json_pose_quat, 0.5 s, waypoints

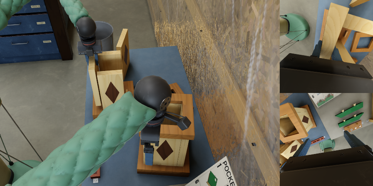R 871 -171 512, 0 0 -100, 0 -100 0, 110. L 528 389 310, 0 1 -100, 98 22 0, 30. Camera 900 -590 1175, -10 67 -73, 99 12 -2
{"right": {"position": [0.871, -0.171, 0.512], "rotation": [0.001, 1.000, 0.000, -0.001], "gripper": 0.110}, "left": {"position": [0.528, 0.389, 0.310], "rotation": [0.004, -0.624, -0.781, -0.001], "gripper": 0.030}}

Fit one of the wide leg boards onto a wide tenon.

{"right": {"position": [0.871, -0.172, 0.512]}, "left": {"position": [0.533, 0.389, 0.308], "gripper": 0.000}}
